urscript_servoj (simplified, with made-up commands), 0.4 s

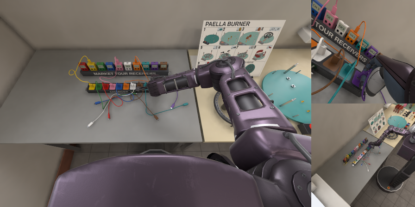R joints 73 15 -118 89 20 -65 115, 534 13 842, 16 5 -99, 98 -8 15, 0, tips 12 34 88, 15 51 94, 6 38 52, -8 36 47, -18 35 43. Torso joints 733. Base. Head 0 63. Camera 114 -2 1434, 45 0 -89, 0 -100 0
servoj([1.2811, 0.2542, -2.0559, 1.5564, 0.3457, -1.1407, 2.0073])
rq_move(255)
set_thumb([0.012, 0.034, 0.088])
set_index([0.015, 0.051, 0.094])
set_middle([0.006, 0.038, 0.052])
set_ring([-0.008, 0.036, 0.047])
set_little([-0.018, 0.035, 0.043])
set_torso([0.733])
set_base([0.000, 0.000, 0.0000])
set_head([-0.0006, 1.0989])

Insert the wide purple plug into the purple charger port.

servoj([1.2711, 0.2601, -2.0651, 1.5489, 0.3313, -1.1033, 1.9933])
set_thumb([0.019, 0.056, 0.072])
set_index([0.023, 0.020, 0.067])
set_base([0.000, 0.000, 0.0001])
set_head([0.0015, 1.0978])
